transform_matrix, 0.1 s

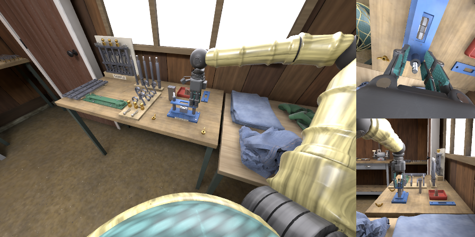R 628 -332 121, 0 0 -100, 76 -65 0, 38. Base. Head -21 42. Camera 128 -31 514, 69 -27 -67, -37 -93 0
matrix: 0.650 0.760 0.002 0.628 0.760 -0.650 0.000 -0.332 0.001 0.001 -1.000 0.121; gripper: 0.038
base: 0.000 0.000 0.000
head: -0.375 0.739

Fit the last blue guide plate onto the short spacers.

matrix: 0.649 0.760 0.004 0.627 0.761 -0.649 -0.001 -0.332 0.001 0.004 -1.000 0.138
